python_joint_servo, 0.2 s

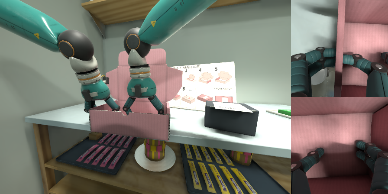R joints 143 21 -110 87 -74 60 -3, 491 103 820, 21 -2 -98, 3 -100 3, 69, tips 0 -42 144, 12 43 147, -12 44 145. L joints 132 87 -115 134 -117 59 -4, 486 249 822, 43 2 -90, 3 -100 -1, 5, tips 0 10 126, 12 -12 129, -12 -12 128. Torso joints 363. Base. Head 14 8. Camera 181 22 946, 96 24 -14, 24 -97 0
right.servo_j([2.495, 0.358, -1.927, 1.514, -1.296, 1.046, -0.048])
right.gripper.move(0.069)
right.move_thumb(0.000, -0.042, 0.144)
right.move_index(0.012, 0.043, 0.147)
right.move_middle(-0.012, 0.044, 0.145)
left.servo_j([2.298, 1.511, -2.001, 2.337, -2.049, 1.035, -0.077])
left.gripper.move(0.005)
left.move_thumb(0.000, 0.010, 0.126)
left.move_index(0.012, -0.012, 0.129)
left.move_middle(-0.012, -0.012, 0.128)
torso.move(0.363)
base.move(0.000, 0.000, 0.000)
head.move(0.244, 0.140)

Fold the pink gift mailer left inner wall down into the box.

right.servo_j([2.475, 0.333, -1.947, 1.498, -1.304, 1.044, -0.040])
right.gripper.move(0.071)
right.move_thumb(0.000, -0.045, 0.146)
right.move_middle(-0.012, 0.042, 0.147)
left.servo_j([2.300, 1.510, -2.001, 2.340, -2.044, 1.036, -0.080])
left.gripper.move(0.000)
left.move_thumb(0.000, -0.002, 0.120)
left.move_index(0.012, 0.001, 0.123)
left.move_middle(-0.012, 0.001, 0.122)
